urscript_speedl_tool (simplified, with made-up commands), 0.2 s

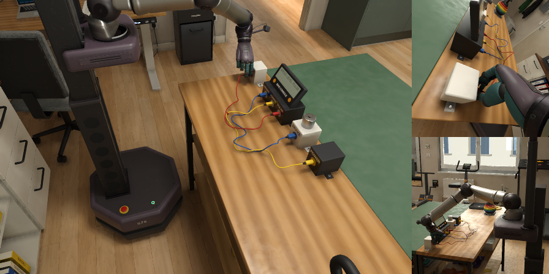R 196 767 1168, 4 100 0, 3 0 -100, 9, tips 12 35 123, 25 58 126, 6 60 126, -10 43 56, -22 42 51. Base. Camera 816, 0 71 70, 100 -1 0

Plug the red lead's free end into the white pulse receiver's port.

speedl(in_tool([-0.002, 0.000, -0.002, 0.00, 0.00, 0.00]), a=5)
rq_move(194)
set_thumb([0.006, -0.045, 0.005])
set_index([-0.003, 0.040, -0.004])
set_middle([0.001, 0.035, -0.004])
set_ring([0.001, -0.006, 0.011])
set_little([0.002, -0.010, 0.008])
set_base([0.000, 0.000, 0.00])
